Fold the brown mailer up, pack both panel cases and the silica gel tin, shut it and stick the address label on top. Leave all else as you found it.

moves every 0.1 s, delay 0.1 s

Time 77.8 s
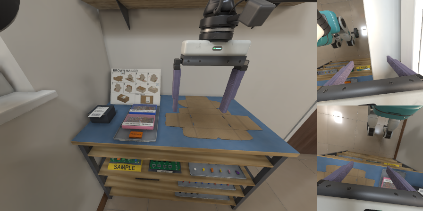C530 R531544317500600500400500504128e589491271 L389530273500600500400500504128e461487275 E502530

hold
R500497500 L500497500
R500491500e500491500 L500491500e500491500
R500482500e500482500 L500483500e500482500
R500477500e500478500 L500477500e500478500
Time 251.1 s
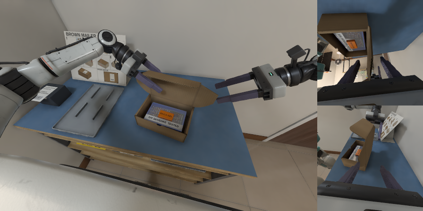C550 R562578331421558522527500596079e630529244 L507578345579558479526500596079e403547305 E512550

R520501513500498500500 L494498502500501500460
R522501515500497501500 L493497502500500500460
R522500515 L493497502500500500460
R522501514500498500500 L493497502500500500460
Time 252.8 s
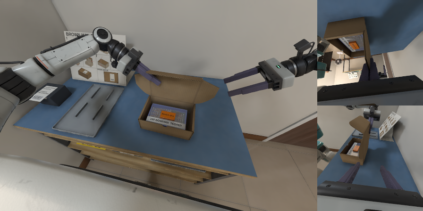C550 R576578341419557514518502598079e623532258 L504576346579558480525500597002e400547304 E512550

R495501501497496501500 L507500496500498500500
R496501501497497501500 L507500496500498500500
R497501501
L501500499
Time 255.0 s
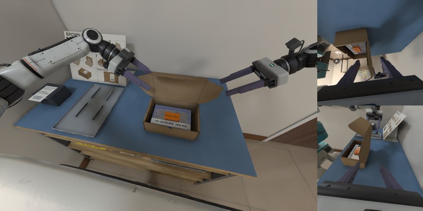C550 R573579342418557508513506599079e619533262 L490577349580557481522501597079e394546299 E512550

L462502511500502500500
L465502512
R499500500 L477502514499502501500
R497500501 L494503516498503501500
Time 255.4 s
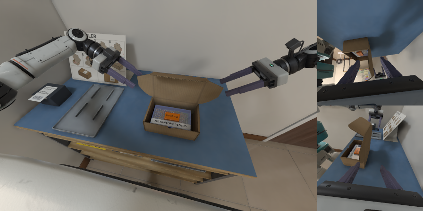C550 R573579342418557508513506599079e619533262 L475578353580557479524501597079e392547298 E512550

R496500501 L508503518497503501500
R495500501 L515503519497503502500
L514502514498503501500
R499500501 L507501506
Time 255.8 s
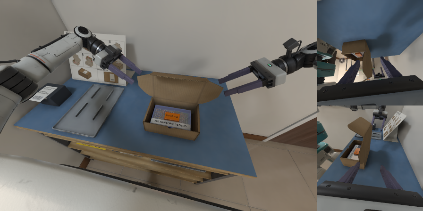C550 R572579342418557507513506599079e619533263 L476579361578557473529506596079e405546307 E512550

R499500500
hold
L500500501
hold
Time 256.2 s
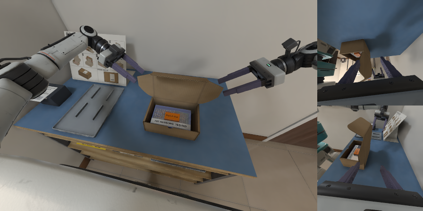C550 R571579342418557507513506599079e619533263 L478579362577557472530506595079e408546309 E512550

hold
R497500501 L504500498
R493500501 L507500497
R492500501 L507500498
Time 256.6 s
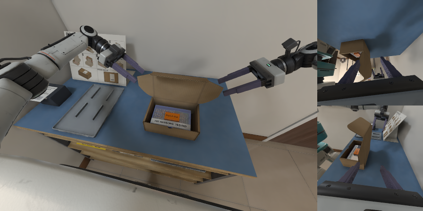C550 R571579342418557508513506599079e619533263 L479579362577557472530506595079e408546309 E512550

R493499502 L507500499
L506500499
R495499501
L505500499
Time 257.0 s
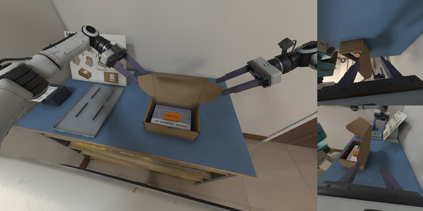C550 R569579343418557507513506599079e619532263 L480579362577557472530506595079e409546309 E512550

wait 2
R494499501 L507500499
R492499500 L508500497
R492499497501503500500 L507500495501498499500e489499495
R492499495502504500500 L506500493502497499500
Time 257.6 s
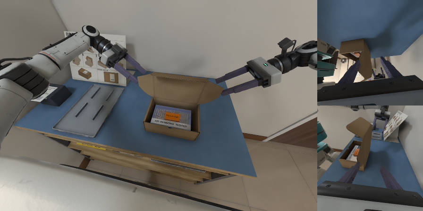C550 R569579342418558507512506599079e619532263 L481579361577558471531506595079e408546309 E512550

R492499493503505501500 L505500490502496499500
R492499492503506501500 L505500490502495499500
R492499491504507500500e516495473 L505500489503494499500
R492499491504507500500e514494474 L505500489503494498500
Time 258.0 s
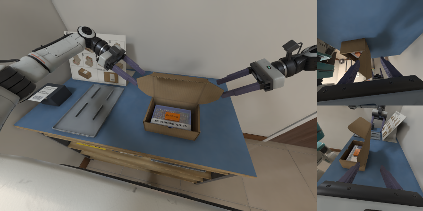C550 R568579339420558513518502598079e625531255 L480579358578558476527503596079e400546304 E512550

R494500494503505500500 L504501493
L503502498501497499500
hold
L503502501500499500500
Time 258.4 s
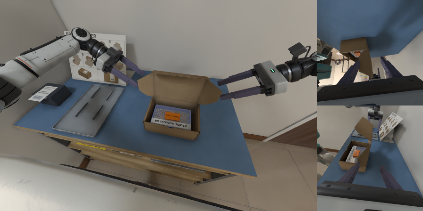C550 R566578336421558521524498597079e629529248 L480578354580557481523500597079e394546300 E512550

hold
hold
R492502492499501500500 L505503490501499500500
R486503484499500500500 L508503480
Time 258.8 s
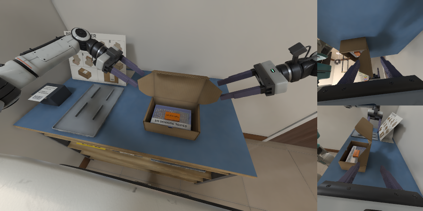C550 R566578336421557521524498597079e629529248 L480578355580557481522501597079e394546300 E512550

R480502483499499500500 L513503477
R476501487499499501500 L518501479500500500500
R473500493 L522500482
R473499498499500500488 L524499486500500500488e501498501
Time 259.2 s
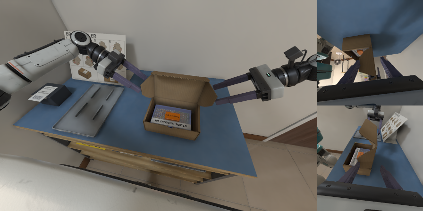C550 R557578329420557519522500597079e630529245 L486578344580558481523500597079e390547296 E512550

R474499502 L525499490e505496505
R475499505500500501465 L525500494500500500464e508499507
R477500509 L525500498
R479500512500500500460 L525500501500500499460
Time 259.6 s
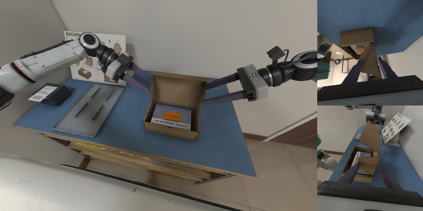C550 R545578330420557518522500598064e627528250 L497578341579558482523500597044e393547299 E512550

R482500516500500500460 L524501506500499500465
R485500517500501500474 L522501507500500500500
R491501511 L514501506
R495501505501500500497 L507500501500500499497
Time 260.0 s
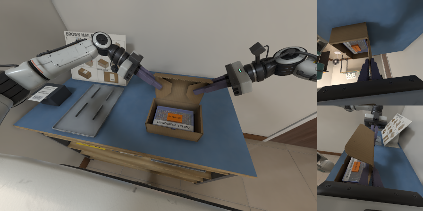C550 R539578336420558518522501598010e624528256 L505578343580558482522500598008e398547303 E512550

hold
R496500501500501501540 L504500498500500500540
R496500501500502501540 L504500498500500500540
R496500501500502500540 L503500498500500499540
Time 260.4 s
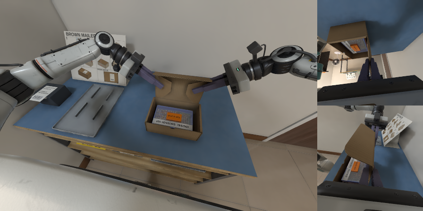C550 R539578337420558517521500598009e623528257 L506578344579558482523500597007e400547303 E512550

R497501501500501500540 L503500499500499499540
R500501500500501501540 L500500500500499500540
R501500500500501501530e501497498 L500501501500500500540
L500501501500500500533
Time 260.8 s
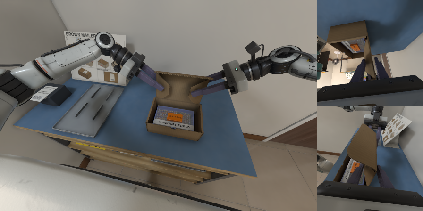C550 R537578337420557518522501598057e623527257 L507578343580558482522500597047e400548304 E512550

R500500501
hold
L500500500
R502500499 L498500499
